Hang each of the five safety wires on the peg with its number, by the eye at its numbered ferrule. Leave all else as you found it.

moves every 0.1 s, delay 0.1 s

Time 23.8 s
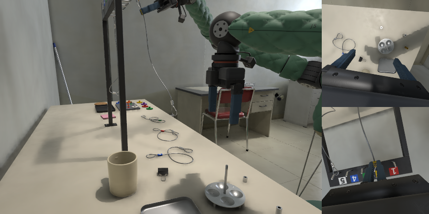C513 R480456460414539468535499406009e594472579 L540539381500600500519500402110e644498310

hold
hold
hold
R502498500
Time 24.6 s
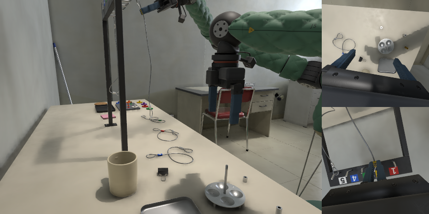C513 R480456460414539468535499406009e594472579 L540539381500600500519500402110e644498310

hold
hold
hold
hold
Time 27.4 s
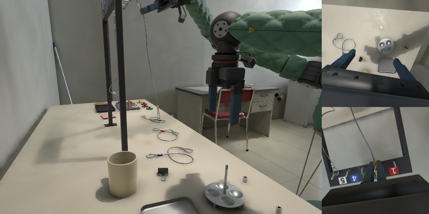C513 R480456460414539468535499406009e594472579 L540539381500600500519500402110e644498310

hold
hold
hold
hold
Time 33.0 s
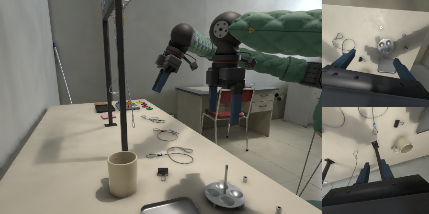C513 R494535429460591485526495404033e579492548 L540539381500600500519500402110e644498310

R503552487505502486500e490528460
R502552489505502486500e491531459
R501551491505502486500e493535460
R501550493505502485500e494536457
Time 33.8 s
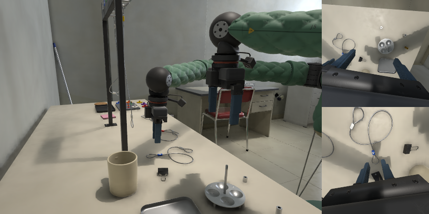C513 R495575421499600499519500402033e575513522 L540539381500600500519500402110e644498310

R501503501501500499500
hold
hold
hold
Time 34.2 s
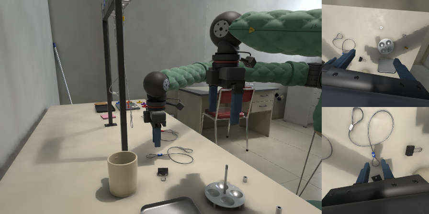C513 R495577421500600500519500402033e574513521 L540539381500600500519500402110e644498310

hold
R500499502
hold
R500498502
hold
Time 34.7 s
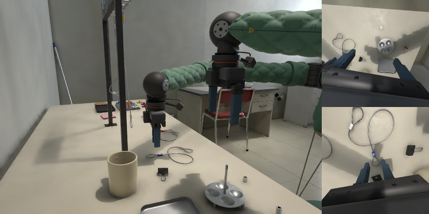C513 R494577421500600500519500402033e574514521 L540539381500600500519500402110e644498310

hold
hold
hold
hold
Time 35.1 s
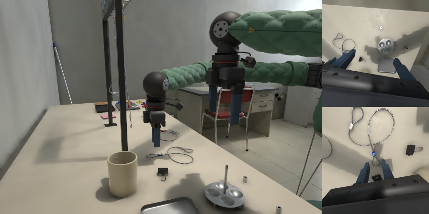C513 R494577421500600500519500402033e574513521 L540539381500600500519500402110e644498310

hold
hold
R506509503499500500490
R511519506
R510523506
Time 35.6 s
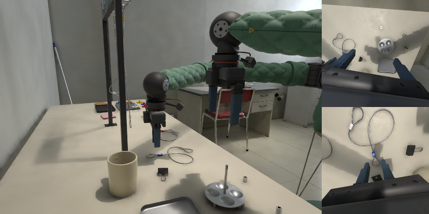C513 R496580422500600500519500402023e574516524 L540539381500600500519500402110e644498310

R506520503500501500500e500514493
R503516501
R502510501
R501505501
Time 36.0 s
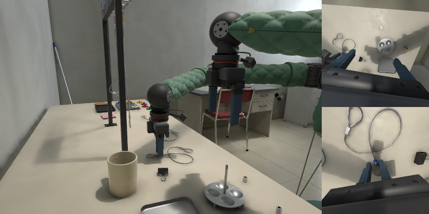C513 R498588423500600500518500402023e574519524 L540539381500600500519500402110e644498310

hold
hold
R501500501500500500477
hold
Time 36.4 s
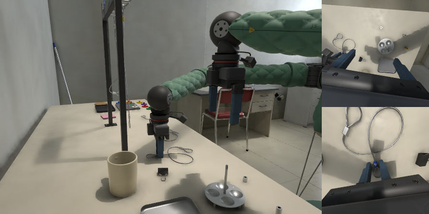C513 R498589423500600500518500402023e574519524 L540539381500600500519500402110e644498310

R501500501
hold
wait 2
R502488502
R502475503
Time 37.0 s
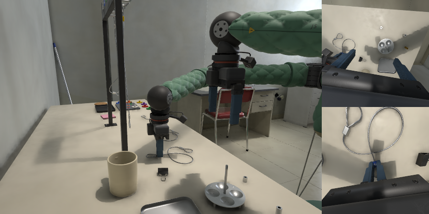C513 R498588423500600500518500402009e574519525 L540539381500600500519500402110e644498310

R502460506498500503500
R502453509497499506500e500481511
R499446513496498509500e502476519
R497445517496498511500e503477523
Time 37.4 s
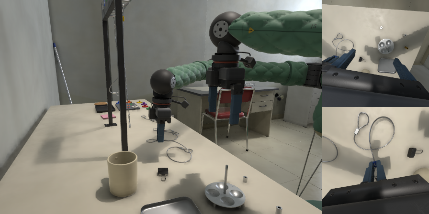C513 R498569426492600496520498402009e575508533 L540539381500600500519500402110e644498310

R496447520496498512500e504478525
R495447523496498512500
R494448526496498512500
R493449529496498512500
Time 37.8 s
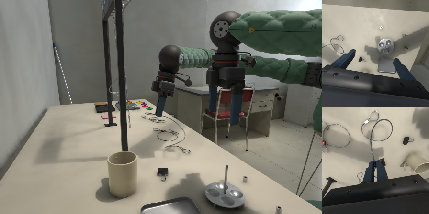C513 R495547436474596490523496403009e578497549 L540539381500600500519500402110e644498310

R493452530496498512500e508486529
R491451533496498513500e510485531
R491454533496499512500e510489529
R490455534496499512500e510494529
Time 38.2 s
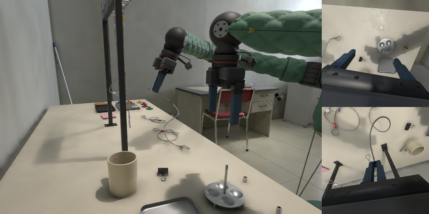C513 R492528449458589484526495404009e583490564 L540539381500600500519500402110e644498310

R489454535496498513500e510494528
R489455535496498512500e511495527
R489454536496498512500e511496526
R488455535496499513500e510497523
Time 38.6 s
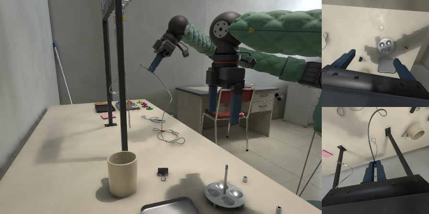C513 R486509463443579478530495405009e589485579 L540539381500600500519500402110e644498310

R487455535497499513500
R486454535497499513500
R486455533497499513500
R485453532496499513500e508499514
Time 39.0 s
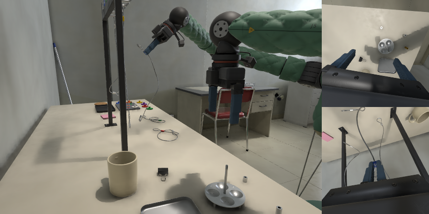C513 R480490478430566473532496405009e595484590 L540539381500600500519500402110e644498310

R484451530496499513500e507498511
R484449527497499513500e504498506
R485451519497499513500e500497499
R484452514497499513500e498497495
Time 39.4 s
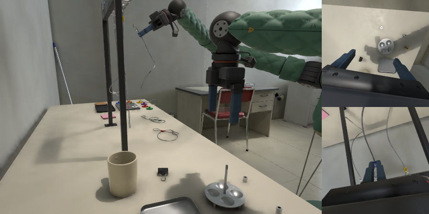C513 R473470489419551469534498406009e599481595 L540539382500600500519500402110e644498310

R486458507498499511500e496497491
R490467502498500509500
R496480499
R500493499500500502500
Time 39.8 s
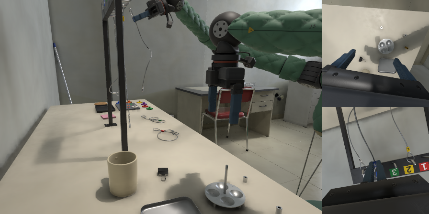C513 R468456491414540468535499406009e599479594 L540539382500600500519500402110e644498310

hold
hold
hold
hold
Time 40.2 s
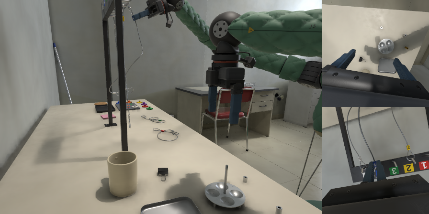C513 R468456491414539467535500406009e599479594 L540539382500600500519500402110e644498310

R502498499
R503498497
hold
hold
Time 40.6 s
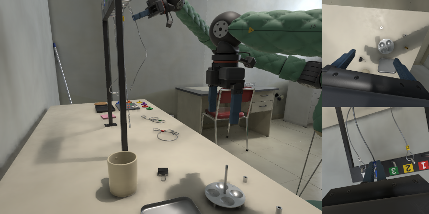C513 R468456491414539467535500406009e599479594 L540539381500600500519500402110e644498310

hold
hold
hold
hold
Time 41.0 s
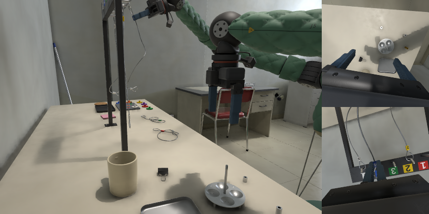C513 R468456491414539467535500406009e599479594 L540539381500600500519500402110e644498310

hold
hold
hold
hold
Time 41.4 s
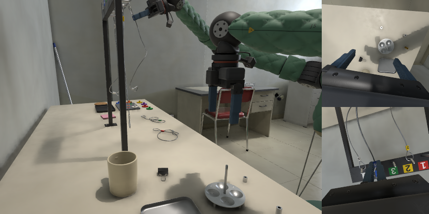C513 R468456491414539467535500406009e599479594 L540539381500600500519500402110e644498310

hold
hold
R491500496
R480502492
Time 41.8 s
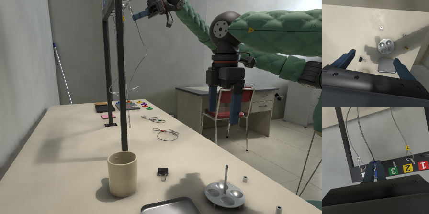C513 R467456490414539467535500406009e598480592 L540539382500600500519500402110e644498310

R478507490
R482509492e487507479
R485510494e489506481
R487508495e490506482
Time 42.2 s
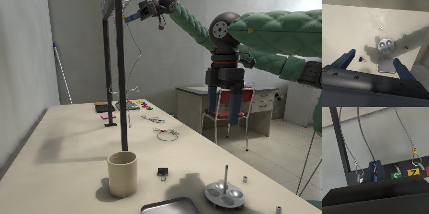C513 R458461487414539468535500406009e594481586 L540539381500600500519500402110e644498310

R490505495
R492502496500500500514
R496500498
hold
